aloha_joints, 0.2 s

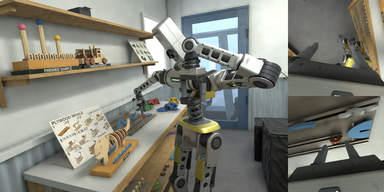R joints 90 114 -123 64 -75 73 -5, 47 -687 78, -14 16 -98, -75 -66 0, 56. L joints 163 85 -124 130 -58 115 -129, 248 328 390, 0 0 -100, 0 -100 0, 110. Torso joints 474. Base. Camera 756 973 553, -40 -90 -18, -91 41 -9
[2.845, 1.476, -2.157, 2.274, -1.015, 2.007, -2.251, 1.00, 1.563, 1.987, -2.144, 1.112, -1.313, 1.271, -0.095, 0.50, 0.474, 0.000, 0.000, 0.000]

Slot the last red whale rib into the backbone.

[2.845, 1.476, -2.157, 2.274, -1.015, 2.007, -2.251, 1.00, 1.608, 1.953, -2.253, 1.071, -1.273, 1.218, -0.111, 0.50, 0.474, 0.000, 0.000, 0.000]
